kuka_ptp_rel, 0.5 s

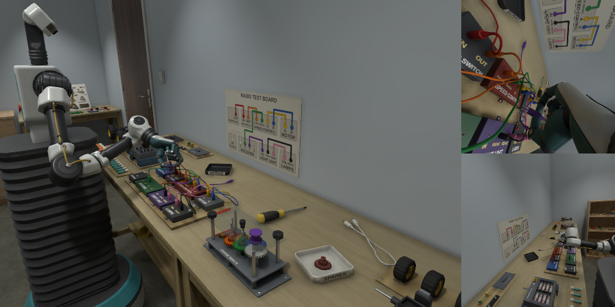R joints -12 37 125 -20 -92 15, 333 -489 124, -22 -69 -69, 95 -33 2, 1, tips 21 35 106, 21 56 108, 7 46 62, -10 43 56, -22 42 51. Torso joints 341. Base. Camera -110 -1532 533, 54 78 -31, 82 -57 -3

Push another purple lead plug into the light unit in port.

PTP_REL {A1 3.23, A2 1.89, A3 3.42, A4 15.29, A5 17.90, A6 -21.13}
GRIP(0.0)
SET_thumb({thumb_x 0.7, thumb_y 9.5, thumb_z -6.4})
SET_index({index_x 1.6, index_y -7.2, index_z -5.5})
